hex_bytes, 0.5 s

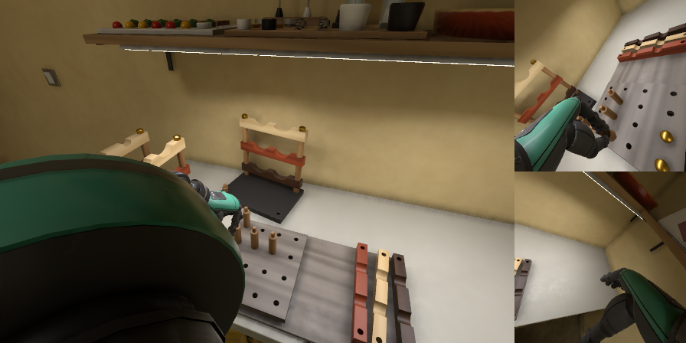R 429 193 93, 0 100 0, 82 0 57, 96, tips 15 -12 123, 21 106 124, 4 106 125, -13 107 122, -28 104 102. L -80 486 460, 2 100 3, -85 3 -52, 5, tips 14 -33 124, 23 -51 126, 7 -54 125, -10 -41 61, -21 -41 55. Base. Head 56 33. Camera 616, -1 55 84, 100 1 0

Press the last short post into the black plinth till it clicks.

8008008008008008000008008008008008008008008008008008008008008008006853A06C080780B801FFF800800800800800800800800800800800800800800800800800800800800
